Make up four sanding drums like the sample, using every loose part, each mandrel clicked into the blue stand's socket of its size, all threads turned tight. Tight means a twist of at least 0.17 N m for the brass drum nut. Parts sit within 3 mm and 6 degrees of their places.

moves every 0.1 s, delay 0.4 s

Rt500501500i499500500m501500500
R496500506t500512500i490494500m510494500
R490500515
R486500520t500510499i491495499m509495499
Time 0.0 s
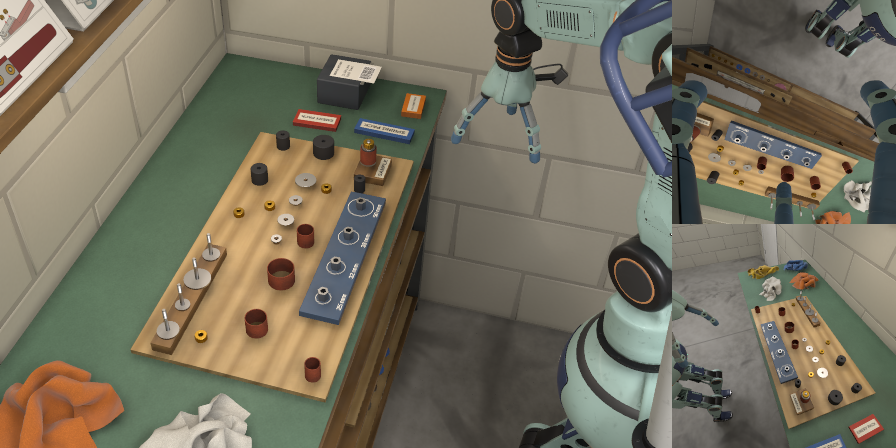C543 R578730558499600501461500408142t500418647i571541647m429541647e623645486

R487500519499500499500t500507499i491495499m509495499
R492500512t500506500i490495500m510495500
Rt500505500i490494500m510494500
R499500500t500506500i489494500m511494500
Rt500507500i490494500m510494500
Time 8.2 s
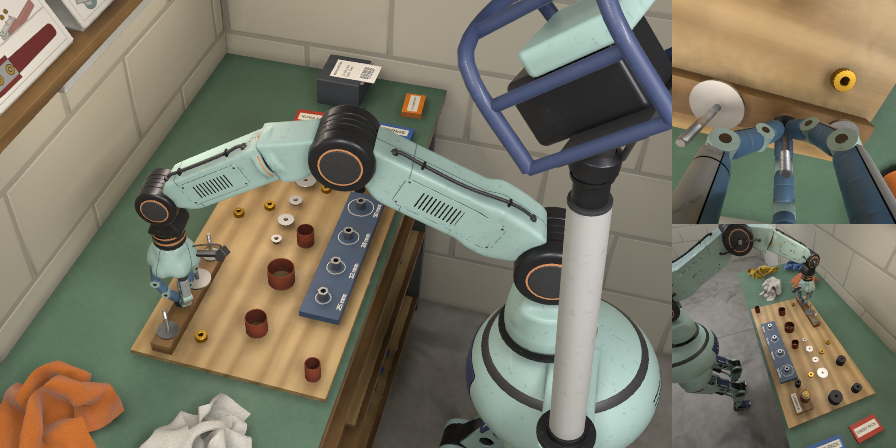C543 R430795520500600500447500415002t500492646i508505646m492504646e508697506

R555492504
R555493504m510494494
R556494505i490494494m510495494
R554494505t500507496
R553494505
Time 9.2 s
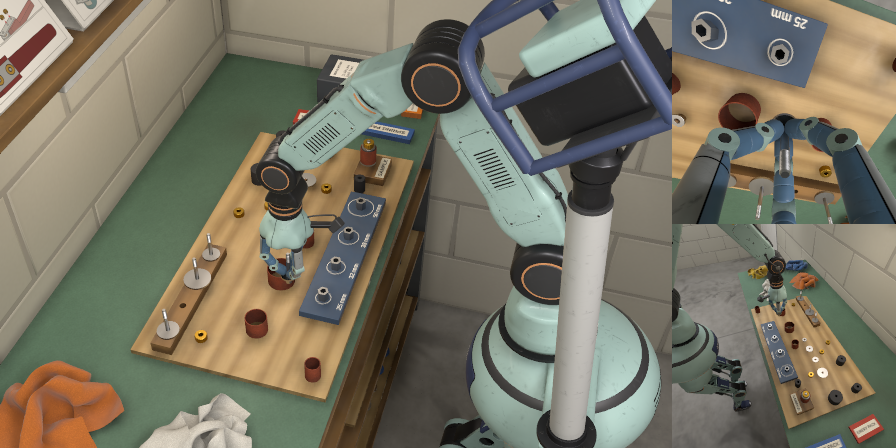C543 R484783525499600500447500415003t500491646i509505646m492504646e541660505

hold
hold
R507507500
R513514500
R509515500
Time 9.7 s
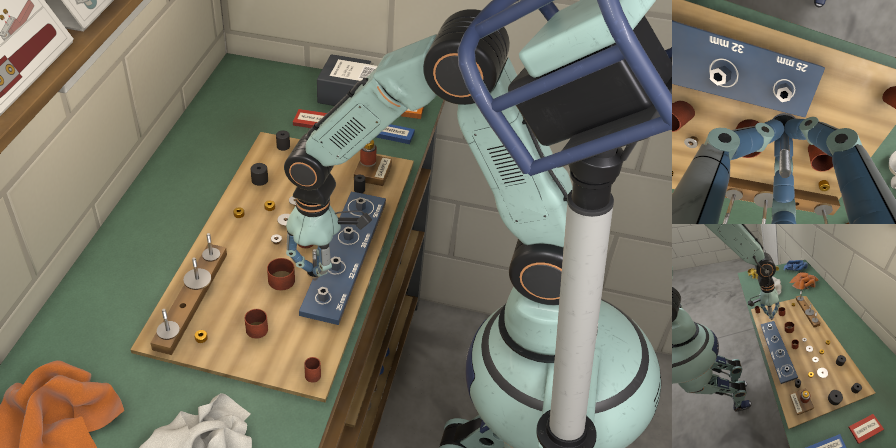C543 R493782526499600500447500415003t500491646i508505646m492504646e549656504

R504513500
R501510500
R500509500
R500508500
R500507500
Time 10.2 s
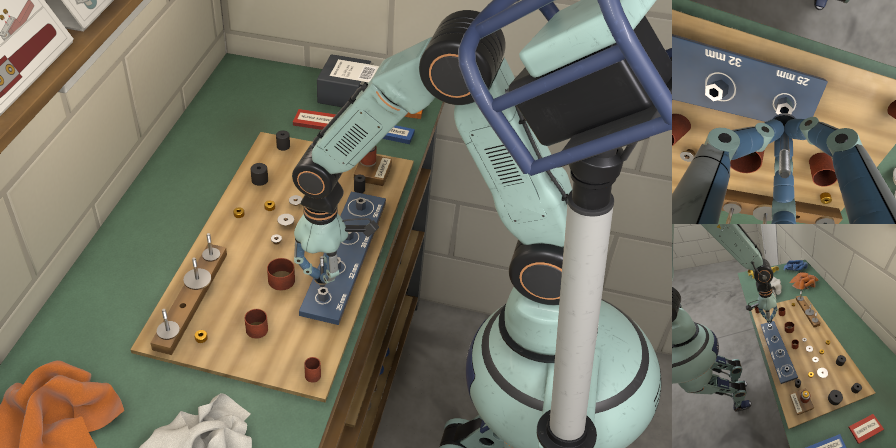C543 R497787526500600500447500415003t500491646i508505646m492504646e548657505

R500504500
R500502500
Ri489493493m511494493
hold
hold
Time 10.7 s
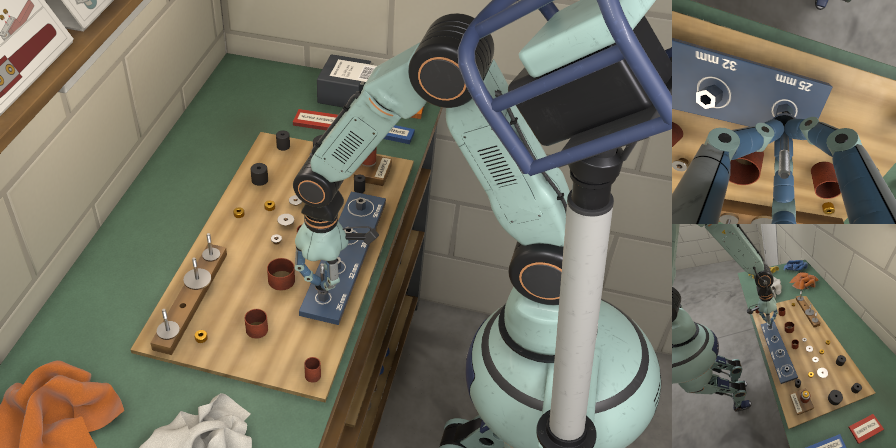C543 R497792526500600500447500415003t500491646i508505646m492504646e544659506

R500503500499500500500
R500507500
R500509500
R500508499
R500507499
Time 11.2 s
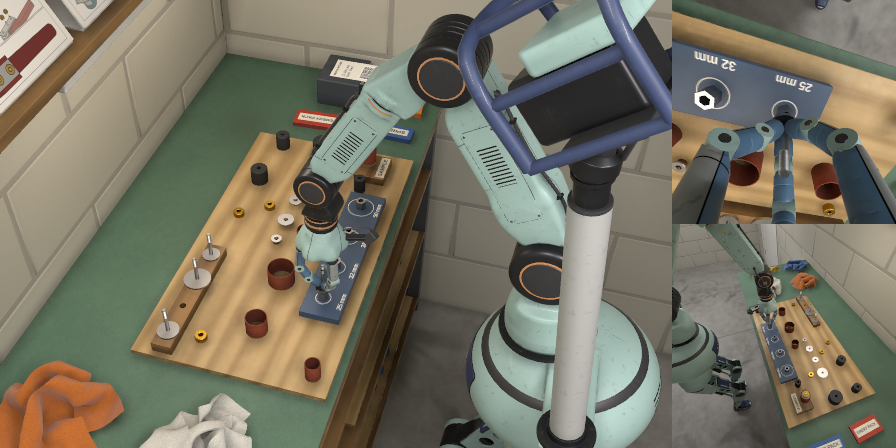C543 R497792526500600500447500415003t500491646i509505646m492504646e544659506

R500509500t500510495i488493493
R500509500t500511495i486493492m514493492
R500509499t500512494i484491490m515491490
hold
Rm516491490
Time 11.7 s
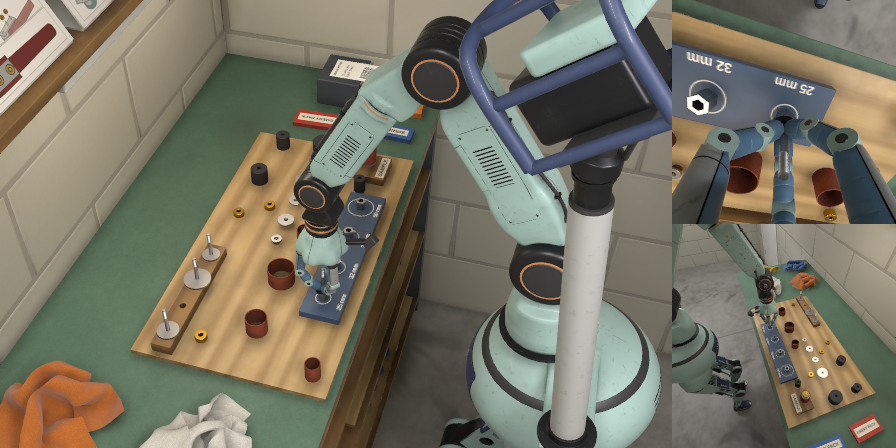C543 R497795526499600500447499415002t500491645i509504645m492504645e542660507

R499505499
R499501499
R500498500
R500496500
R500496500
Rt500512494i485492491m514492491
Rt500511494i486492491
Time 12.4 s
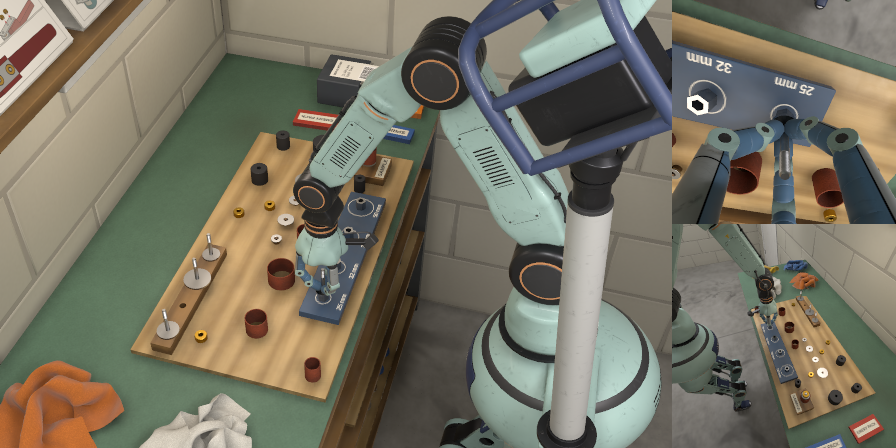C543 R497795526500600500447500415002t500491646i509504645m492504645e542661507

Rt500510494i487493492m512493492
Rt500507497i491495495m509495495
Rt500502499i497498498m503498498
Rt500499500i501500500m499500500
Rt500497500i502502500m497502500
Rt500496500i504502500m496503500
Rt500486499i512507499m489507500
R500500499t500488500i509506500
